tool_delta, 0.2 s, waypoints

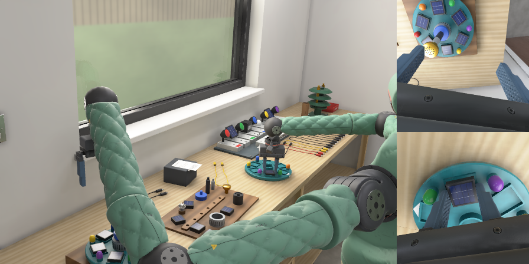R 354 766 1787, 0 100 0, -100 0 6, 39. L -242 495 1075, 0 100 0, -81 0 -59, 110. Base. Camera 804, 1 31 95, 100 -4 0

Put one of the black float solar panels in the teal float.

R500500499499500500510 L500500500500500500500 B500500500
